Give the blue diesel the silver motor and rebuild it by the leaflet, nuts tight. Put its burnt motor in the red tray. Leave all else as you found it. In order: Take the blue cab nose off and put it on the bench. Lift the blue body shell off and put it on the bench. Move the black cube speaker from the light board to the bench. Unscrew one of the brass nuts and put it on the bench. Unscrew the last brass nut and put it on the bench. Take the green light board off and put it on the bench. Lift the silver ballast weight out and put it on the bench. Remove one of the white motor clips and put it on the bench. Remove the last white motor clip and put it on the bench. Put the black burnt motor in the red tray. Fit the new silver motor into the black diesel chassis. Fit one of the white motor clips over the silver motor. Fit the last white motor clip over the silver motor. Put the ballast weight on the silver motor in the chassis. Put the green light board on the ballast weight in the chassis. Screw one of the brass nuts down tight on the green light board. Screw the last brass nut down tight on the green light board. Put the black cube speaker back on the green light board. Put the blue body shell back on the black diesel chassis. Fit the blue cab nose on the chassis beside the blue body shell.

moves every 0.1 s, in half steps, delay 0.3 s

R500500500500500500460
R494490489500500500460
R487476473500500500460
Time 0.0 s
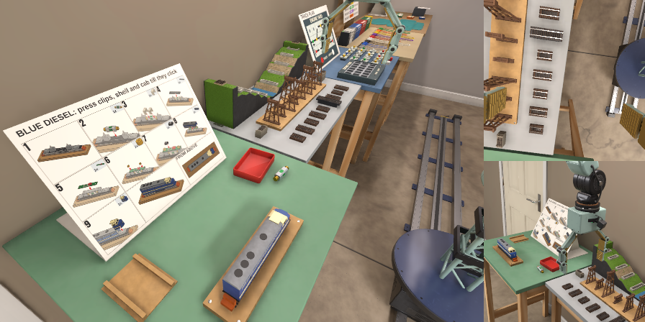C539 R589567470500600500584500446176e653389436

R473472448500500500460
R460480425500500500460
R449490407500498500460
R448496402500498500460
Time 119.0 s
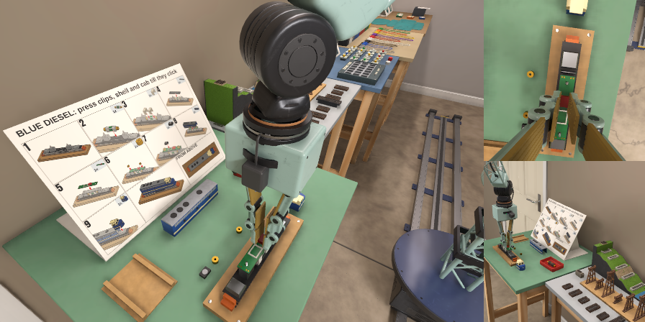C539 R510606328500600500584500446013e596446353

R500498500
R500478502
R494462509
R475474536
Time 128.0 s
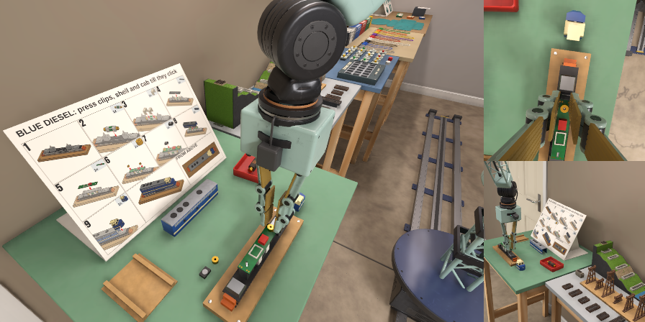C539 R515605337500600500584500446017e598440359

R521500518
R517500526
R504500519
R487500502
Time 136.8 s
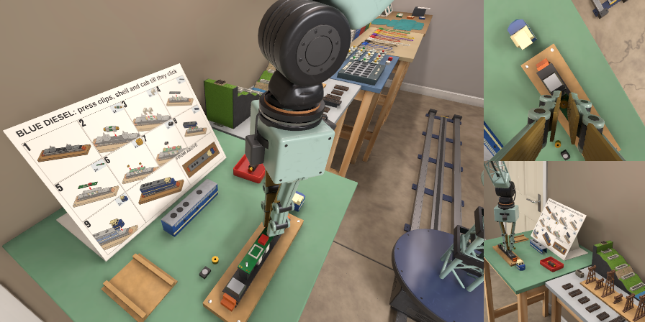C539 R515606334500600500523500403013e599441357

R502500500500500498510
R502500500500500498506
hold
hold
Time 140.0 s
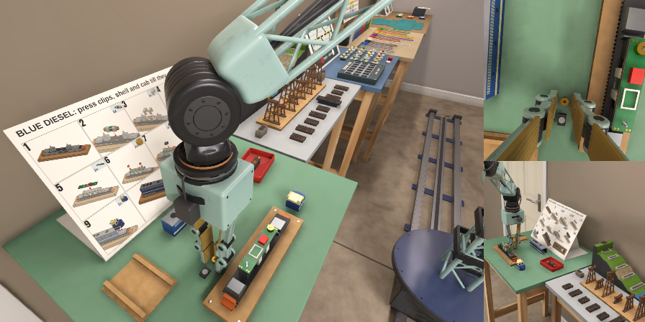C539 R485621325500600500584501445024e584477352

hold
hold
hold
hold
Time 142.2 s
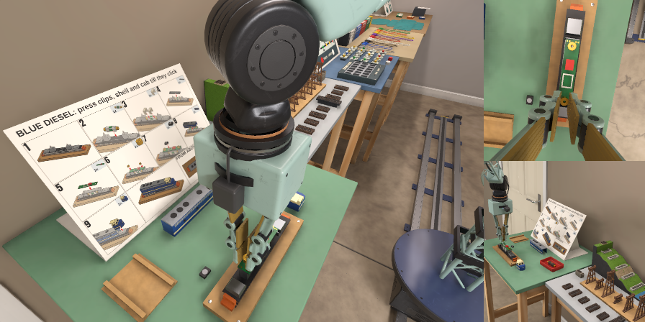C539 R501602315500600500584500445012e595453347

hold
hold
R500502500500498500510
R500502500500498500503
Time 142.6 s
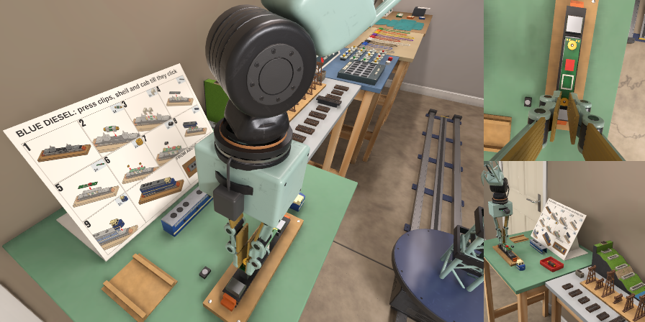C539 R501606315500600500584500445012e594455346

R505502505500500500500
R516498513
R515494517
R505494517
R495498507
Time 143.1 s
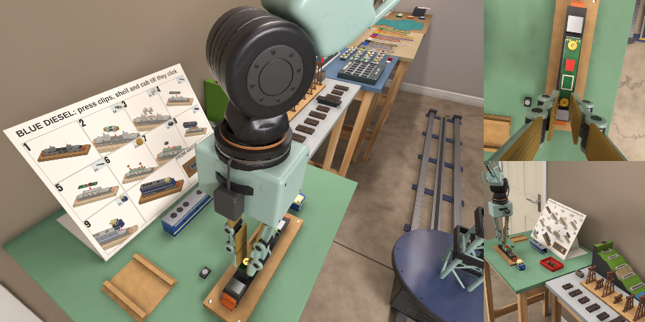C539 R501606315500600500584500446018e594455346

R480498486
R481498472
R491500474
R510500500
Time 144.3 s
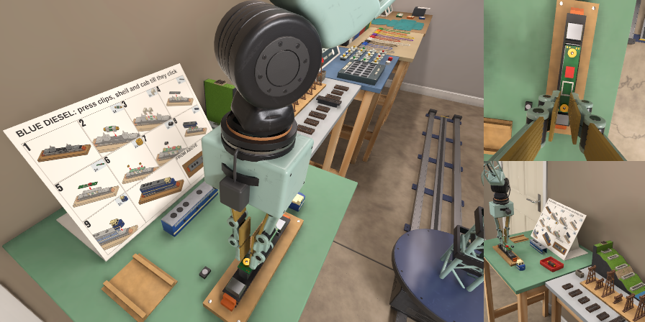C539 R502605317500600499584500446016e594453348

R526500525
R524498535
R507498526
R487500502
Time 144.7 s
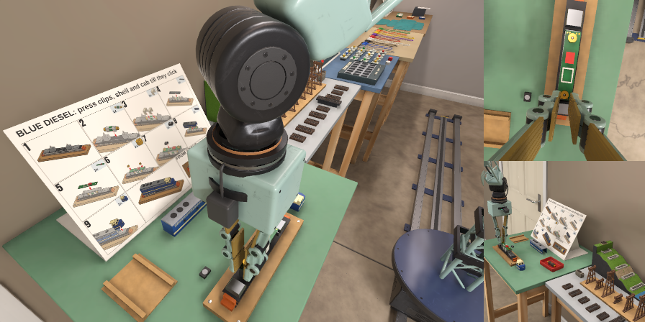C539 R500605312501600500584500446016e594456345

R475502473
R476502465
R493500474
R512500500
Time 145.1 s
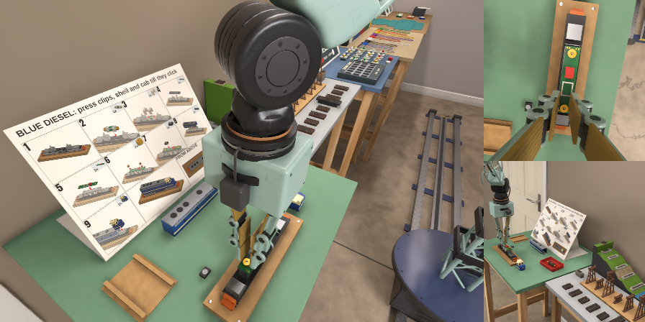C539 R503605318499600499584500446016e594453348

R526500525
R524500535
R507498526
R487500502
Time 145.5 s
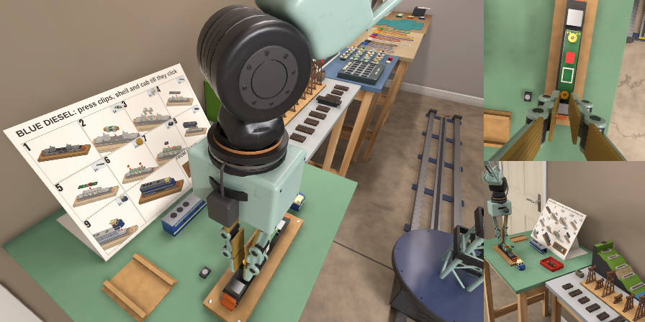C539 R500605312500600500584500446016e594456345

R474502475
R477502463
R491502474
R513500498
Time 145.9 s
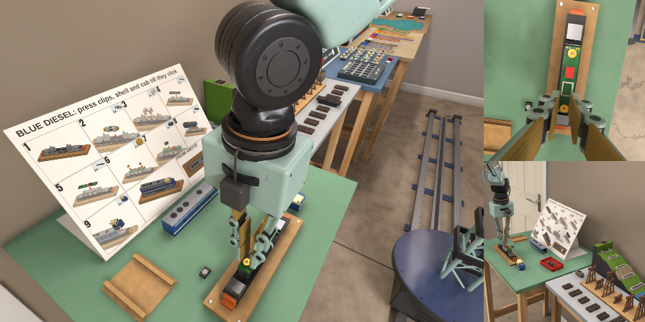C539 R502605317500600499584500446016e594453348

R526500525
R524500535
R507498526
R487500502
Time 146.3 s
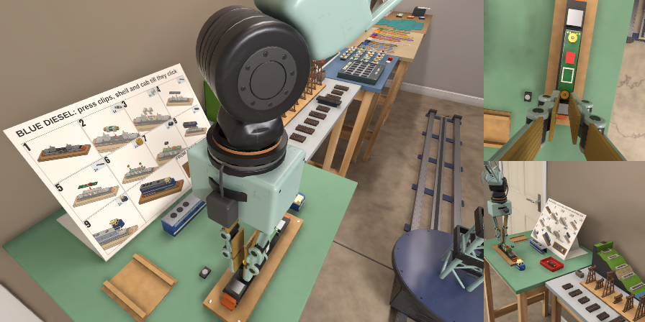C539 R500605313500600500584500446016e594456345

R474500475
R476500465
R493502474
R513502498
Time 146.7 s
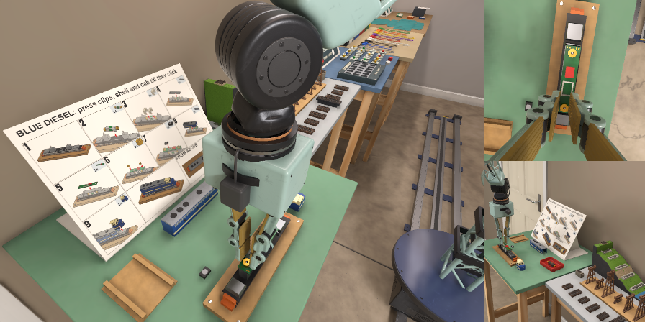C539 R502605317499600499584500446016e595453348

R526500525
R523500537
R509498526
R487500502
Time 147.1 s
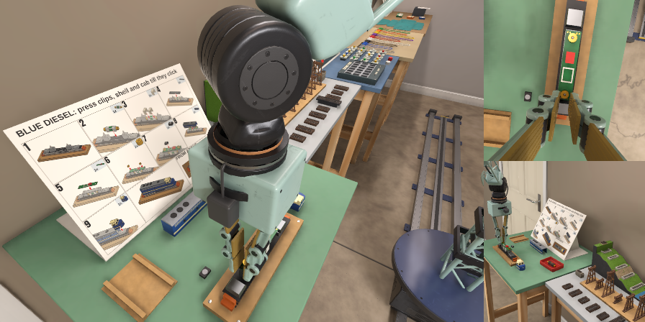C539 R500605313500600500584500445016e594456345

R475500473
R476500465
R491502474
R512500500
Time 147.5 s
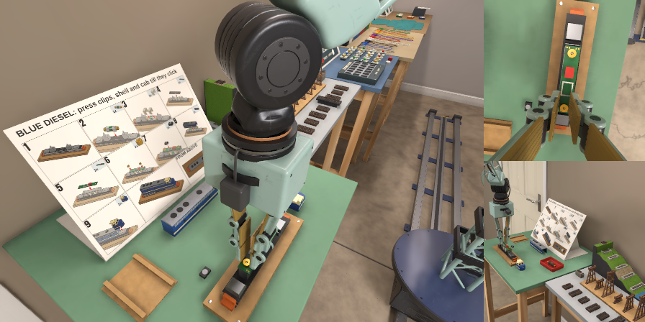C539 R502605317499600499584500446016e594453348

R525500527
R524500535
R507498526
R487500502
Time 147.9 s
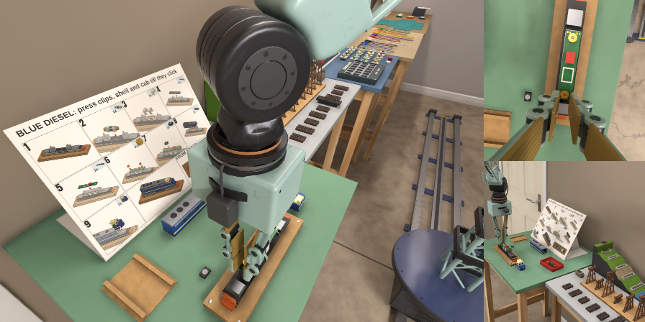C539 R500605313500600500584500446016e594456345

R475500473
R477500463
R493502474
R512502500
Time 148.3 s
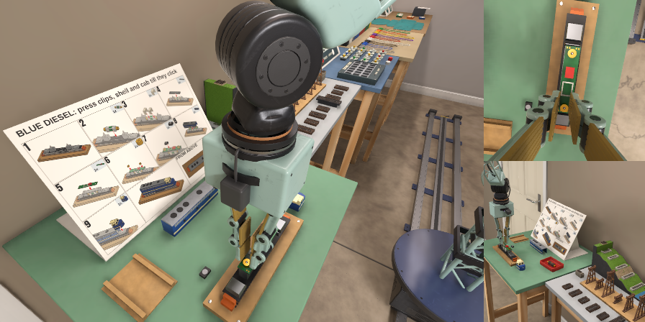C539 R503605318499600499584501446016e595453348

R525500527
R524500535
R507498526
R488500500
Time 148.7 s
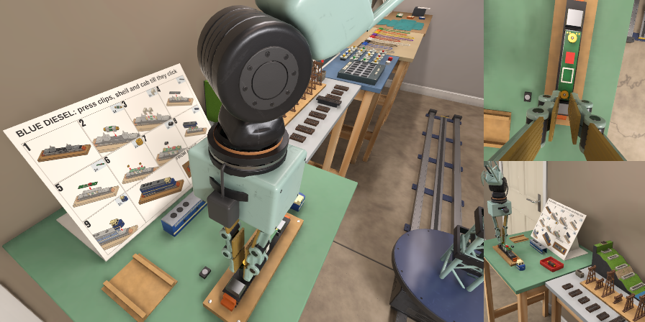C539 R500605313500600500584500446016e594456345

R474500475
R476502465
R493500474
R513500498
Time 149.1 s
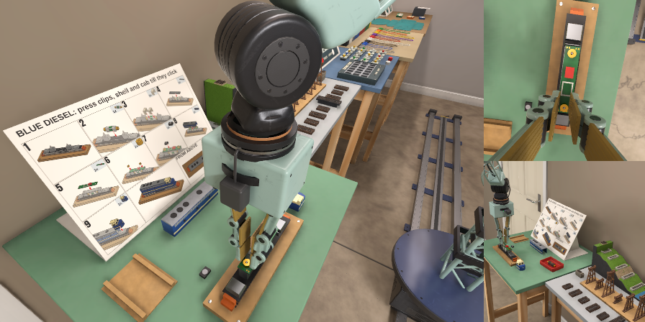C539 R502605317500600499584500446016e594453348

R526498525
R523500537
R507500526
R487500502
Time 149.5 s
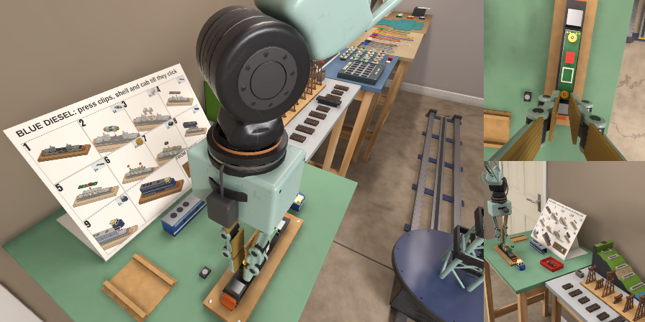C539 R500605313500600500584500446016e594456345

R473500472
R478500465
R493502474
R511502498
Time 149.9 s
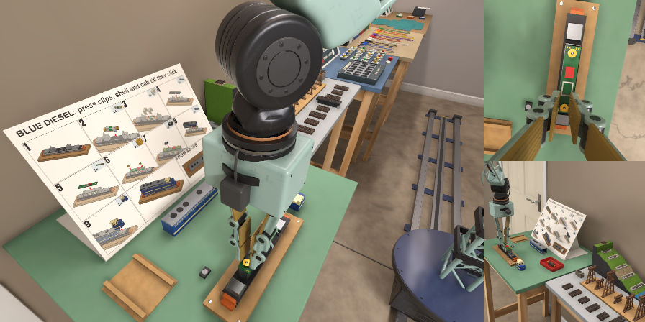C539 R502605317499600499584500446016e595453348

R526502525
R525500538
R509500528
R493500507
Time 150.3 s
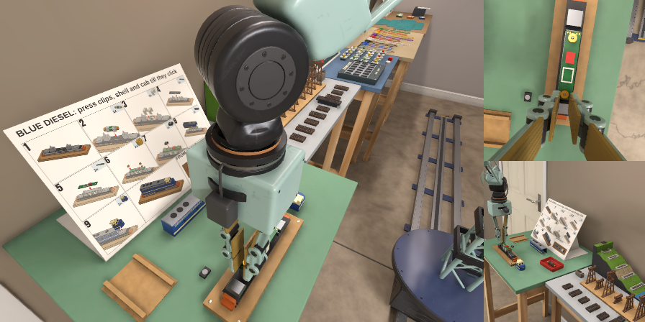C539 R500605312501600501584500446016e594456345

R484502489
R485500485
hold
hold
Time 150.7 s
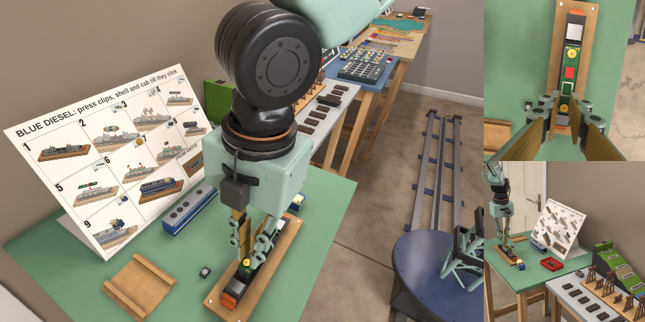C539 R503605317500600499584500446016e595453348

hold
R498500500
R500502498
R500502498
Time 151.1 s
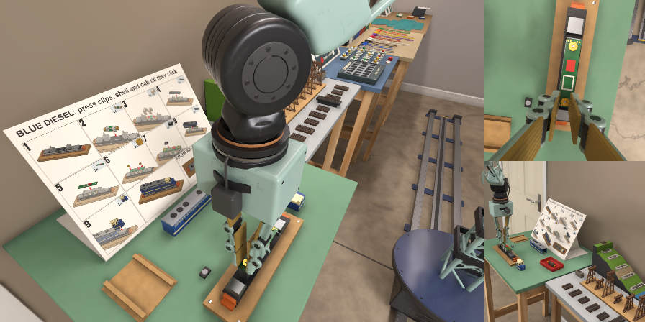C539 R501605315501600500584499446016e594456347

R500500498
hold
R500500500500500500491
hold
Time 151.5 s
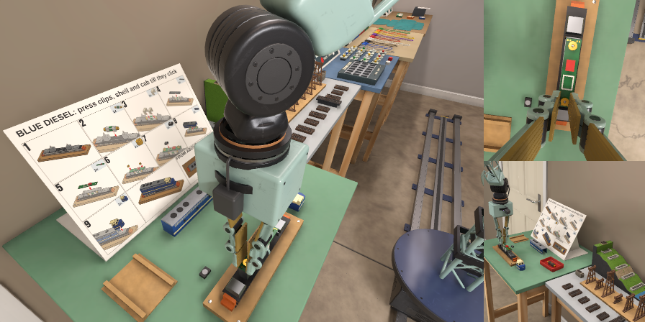C539 R501606315500600500584500446016e594455347

hold
hold
hold
hold
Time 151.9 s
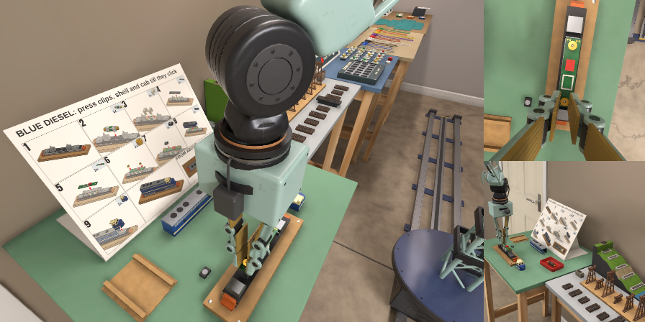C539 R501606315500600500584500446013e594455346

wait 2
R500500500500532500500
R500500500500564500500
R500500500500576500500
R500500500500570500500
R500500500500544500500
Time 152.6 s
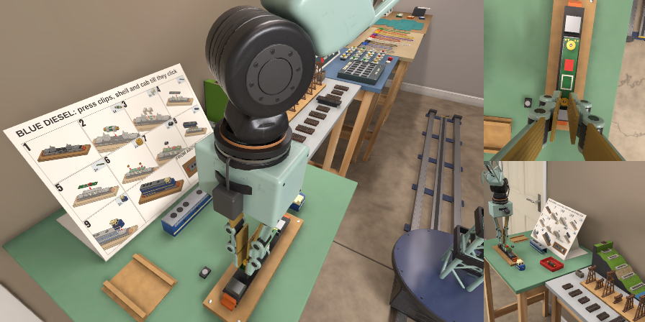C539 R501606315500600500583500444012e594455346

hold
hold
hold
R500500500500530500500
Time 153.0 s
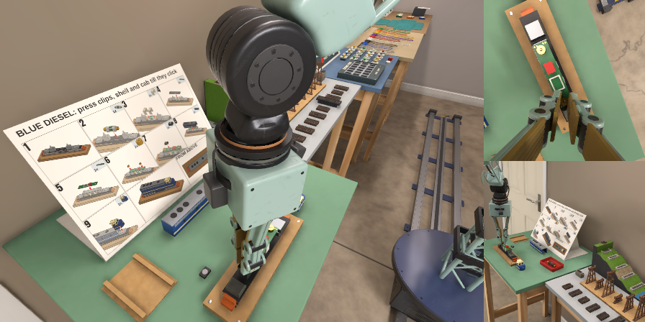C539 R501606315500600500544500410012e594455346

R500500500500560500500
R500500500500570500500
R500500500500564500500
R500500500500540500500
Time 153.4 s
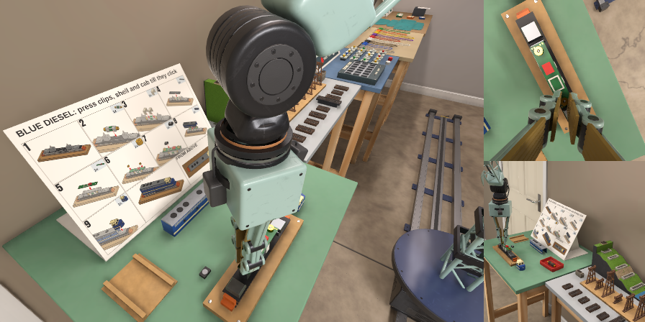C539 R501606315500600500534500406012e594455346

R500500500500516500500
hold
hold
R500500500500500500510
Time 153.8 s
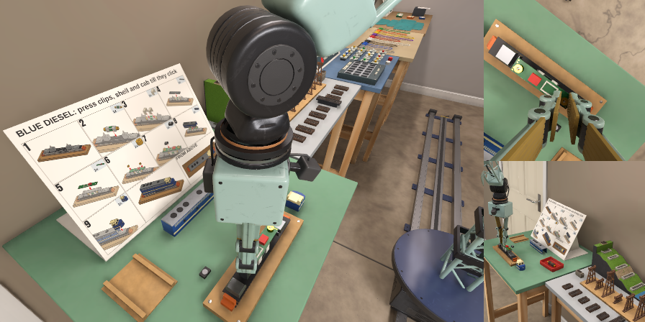C539 R501606315500600500492500400013e594455346

R500500500500500500506
hold
hold
R500496500
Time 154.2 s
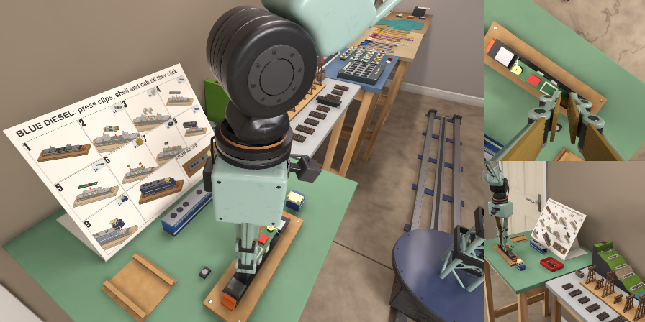C539 R501606315500600500489500401012e594455346

R498474502500496500500
R493456503500488500507
R475464505500460500500
R458492506500434500500
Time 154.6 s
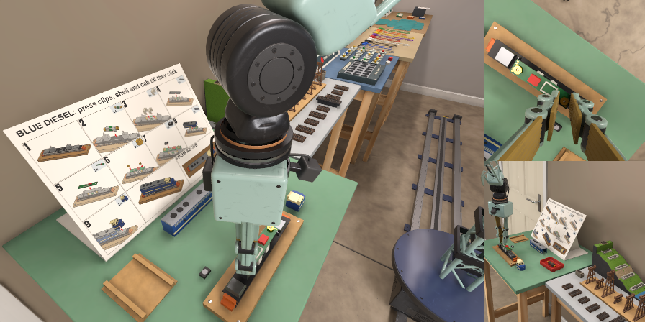C539 R501605315500600500490500401019e594455346

R447522508500422498500
R449538510500420500500
R449554510500422502500
R449564508500424502500
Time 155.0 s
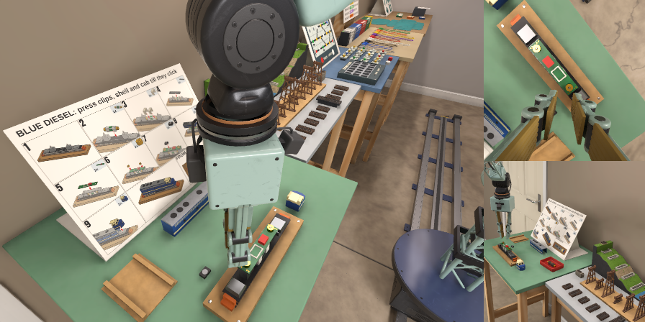C539 R495600316500600500524500403026e594455348

R456562506500436502500
R466556506499452504500
R481534502499472504500
hold
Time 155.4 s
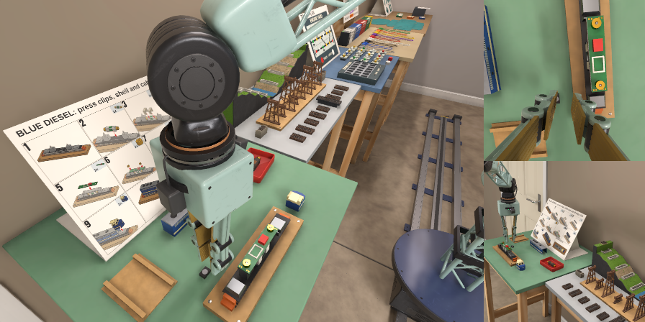C539 R484610318501600500573499432026e586472349

hold
R500500502499500504500
hold
R500500500
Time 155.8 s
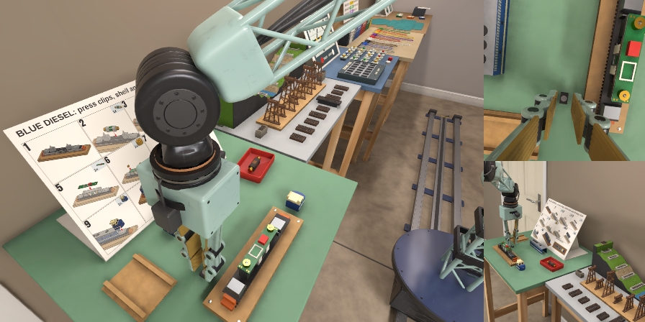C539 R481616318501600500584499446026e583482349

hold
hold
R500514500
R500526500
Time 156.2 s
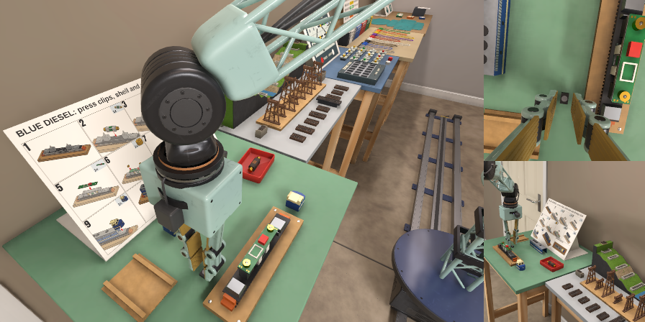C539 R481616318500600500584500446026e583481349

R500524500
R498512500
hold
hold
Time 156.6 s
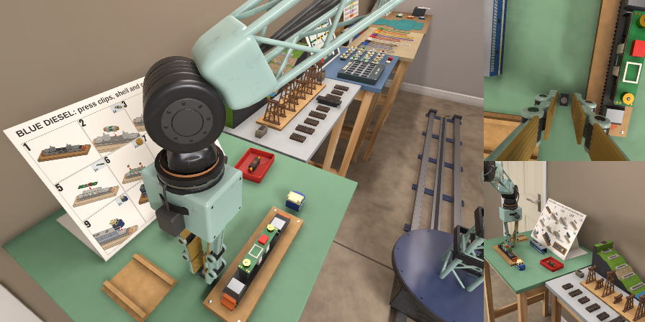C539 R481620318500600500584500446026e583482349

R500498500500500500483
R500498500
hold
hold
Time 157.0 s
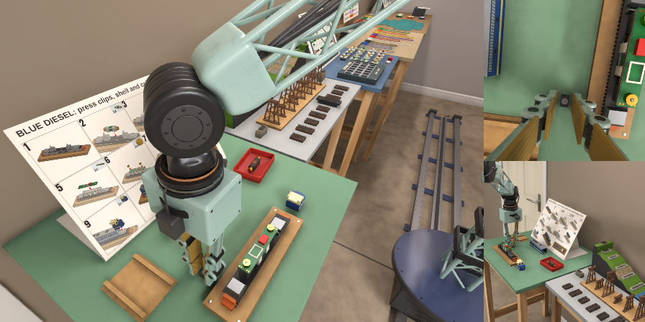C539 R481621318500600500584500446026e583484349

hold
hold
R504482501
R512462502
R528440503
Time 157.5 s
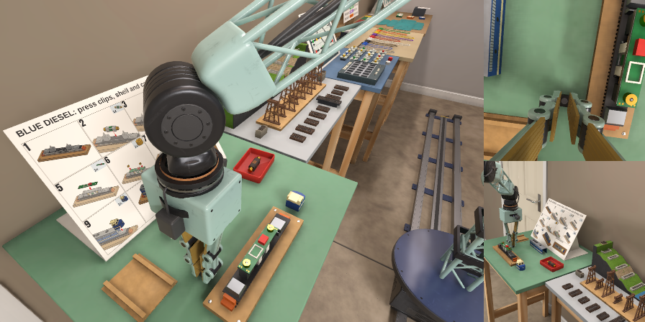C539 R481620318500600500584500446013e583484349

R544436504
R560434508
R568440509
R576456509
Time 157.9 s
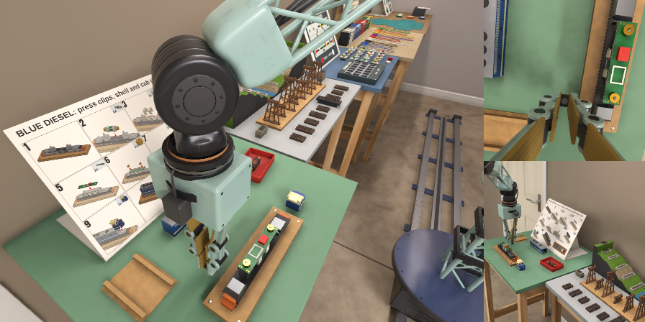C539 R484614319499600499584501446013e585474349

R574474508
R556500507
R530520504
R512524500
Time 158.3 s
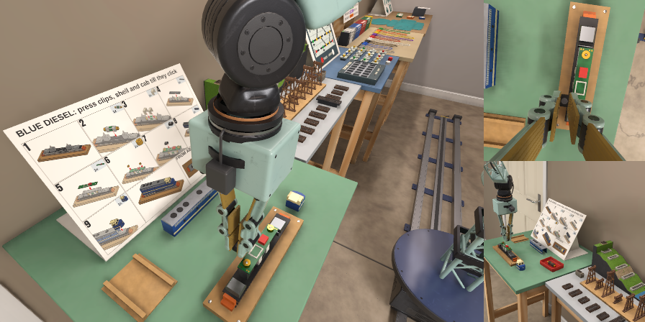C539 R500601321497600499584502446013e594452351

hold
hold
hold
hold
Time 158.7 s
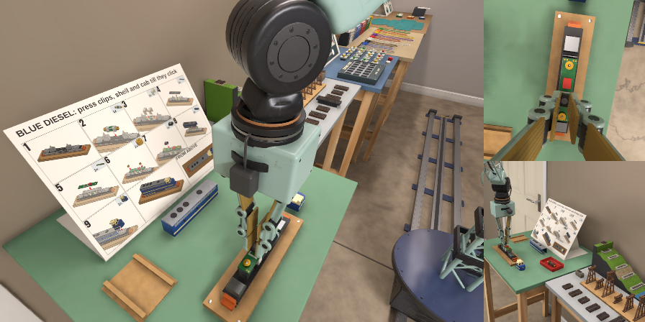C539 R506603321500600500584500446013e596448350

hold
R500508500
R500514500
R498514500
R498508500
hold
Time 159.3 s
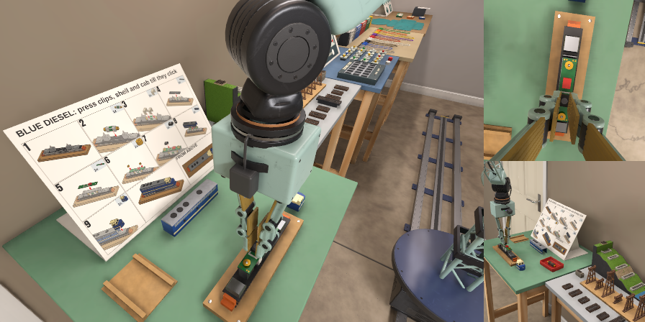C539 R506603321500600500584500446013e596448350

R500502500
hold
hold
R500502500502500500513
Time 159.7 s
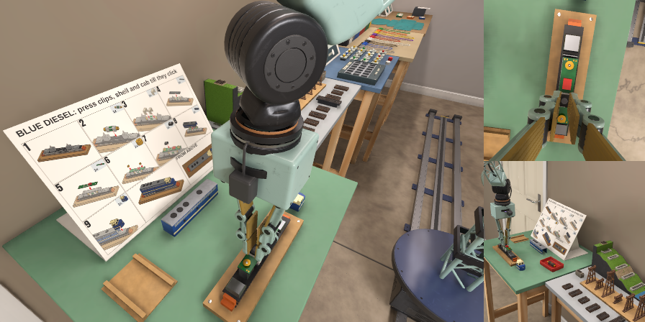C539 R506606321500600500584500446013e595450350

hold
R500502500500500500500
hold
R497486504
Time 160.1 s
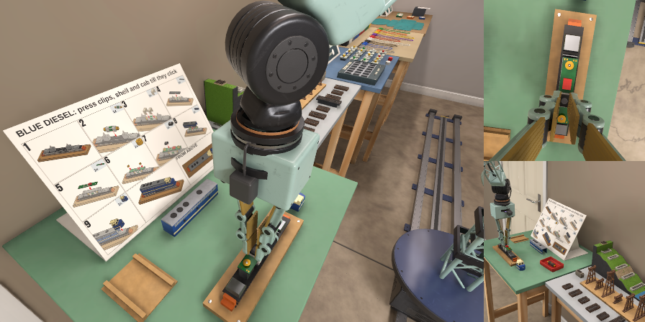C539 R506606321499600500584501446015e596450350

R493466507
R475458526500500500525
R449470553
R429492574
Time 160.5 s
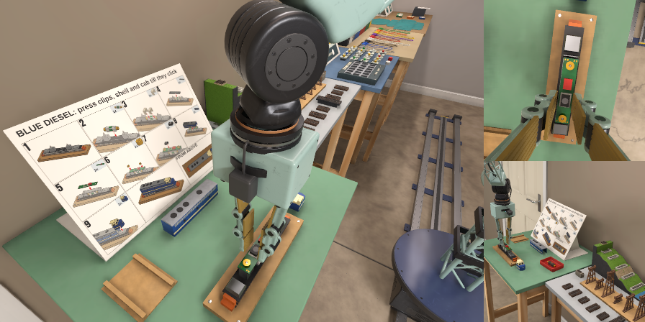C539 R505604322499600500584501446026e596449350

R423504583
R423508581
R423516581
R423522581
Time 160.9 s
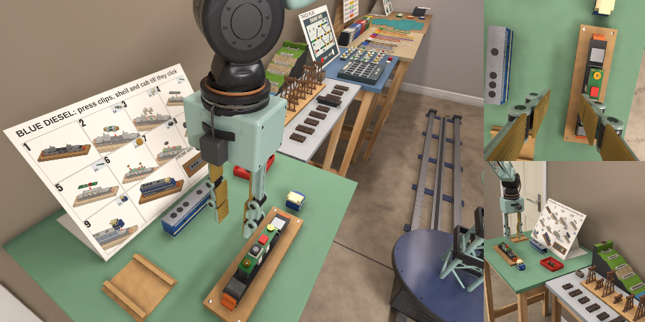C539 R494599333500600500584500446051e593451357

R425530579
R436534567
R454540548
R475532526
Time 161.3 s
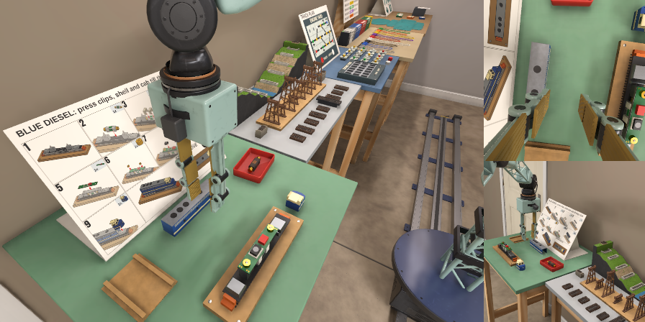C539 R480601348501600500584499446051e584466367

R490516510
hold
hold
hold
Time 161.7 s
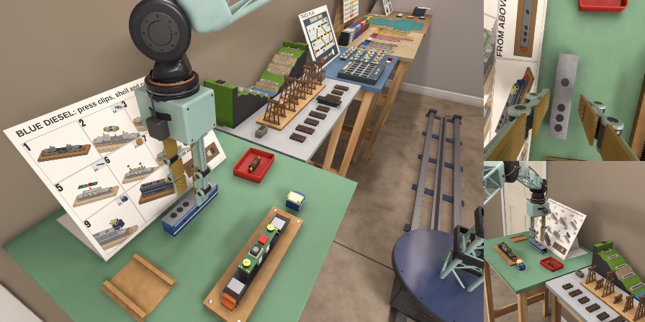C539 R469608359501600500584499446051e578481374

R498522500
R496542499500502500500
R498550500
R500536500
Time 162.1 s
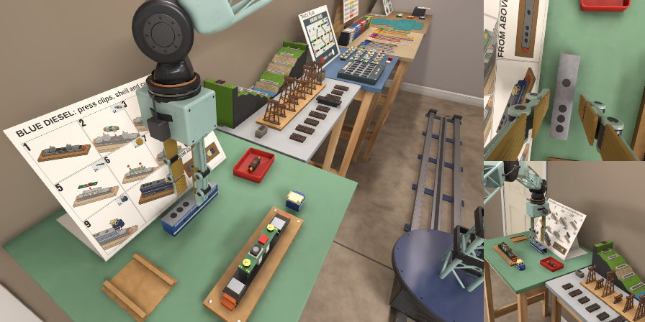C539 R469608359500600500584500446051e578480373

R500518500
R500512500
R500506500
hold
